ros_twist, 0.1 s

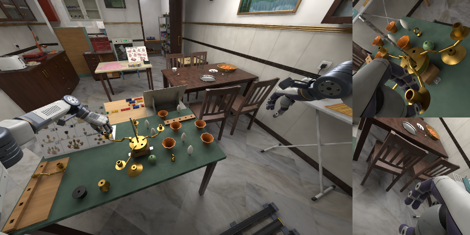R 542 -418 1177, 9 -2 -100, 98 -17 9, 34, tips 14 23 124, 24 71 126, 6 72 125, -10 40 66, -21 39 60. L 603 410 969, 1 -3 -100, -1 100 -3, 16, tips 14 -31 124, 24 -62 125, 6 -62 126, -10 -43 56, -22 -42 51. Base. Head 0 40. Camera 136 -1 1478, 77 0 -64, 0 -100 0

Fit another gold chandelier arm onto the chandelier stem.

right_twist: {linear: {x: 0.000, y: 0.000, z: 0.000}, angular: {x: 0.00, y: 0.00, z: 0.00}}
right_gripper: {position: 0.034}
right_thumb: {thumb_x: 0.000, thumb_y: 0.000, thumb_z: 0.000}
right_index: {index_x: 0.000, index_y: 0.000, index_z: 0.000}
right_middle: {middle_x: 0.000, middle_y: 0.000, middle_z: 0.000}
right_ring: {ring_x: 0.000, ring_y: 0.000, ring_z: 0.000}
right_little: {little_x: 0.000, little_y: 0.000, little_z: 0.000}
left_twist: {linear: {x: 0.000, y: 0.000, z: 0.000}, angular: {x: 0.00, y: 0.00, z: 0.00}}
left_gripper: {position: 0.001}
left_thumb: {thumb_x: 0.000, thumb_y: 0.000, thumb_z: 0.000}
left_index: {index_x: 0.000, index_y: 0.000, index_z: 0.000}
left_middle: {middle_x: 0.000, middle_y: 0.000, middle_z: 0.000}
left_ring: {ring_x: 0.000, ring_y: 0.000, ring_z: 0.000}
left_little: {little_x: 0.000, little_y: 0.000, little_z: 0.000}
cmd_vel: {linear: {x: 0.000, y: 0.000}, angular: {z: 0.00}}
head: {pan: 0.00, tilt: 0.00}
